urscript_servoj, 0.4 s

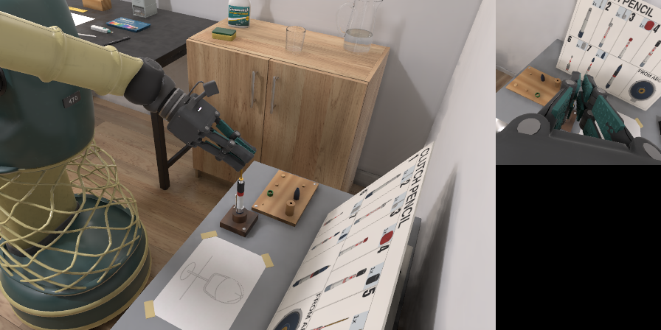R joints 142 37 40 127 -134 -48 -76, 759 -119 188, 83 12 -54, 14 -99 0, 7. Torso joints 458. Base. Camera 997 -677 642, -29 73 -62, 91 40 4
servoj([2.4725, 0.6416, 0.7059, 2.2232, -2.3461, -0.8292, -1.3310])
rq_move(240)
set_torso([0.458])
set_base([0.000, 0.000, 0.0000])

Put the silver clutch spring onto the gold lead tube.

servoj([2.4653, 0.6419, 0.7047, 2.2250, -2.3585, -0.8321, -1.3227])
rq_move(255)
set_base([0.000, 0.000, -0.0002])
